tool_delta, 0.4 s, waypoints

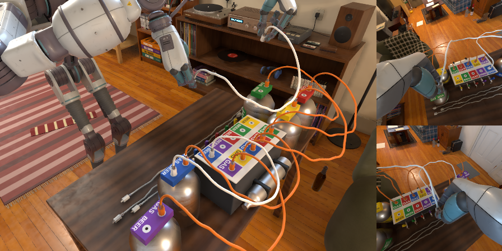R 5 375 688, 36 88 32, 3 33 -94, 0, tips 20 45 152, 26 74 156, 9 56 78. L 264 301 875, -34 94 2, -76 -29 59, 1, tips 21 -43 153, 24 -73 155, 9 -56 79. Base. Camera 781, -1 63 78, 100 1 0

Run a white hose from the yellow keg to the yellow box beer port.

R578478566505513505500t506531486i504467485m500500500 L515408512499511501499t505469487i507533485m500500499 B500500500
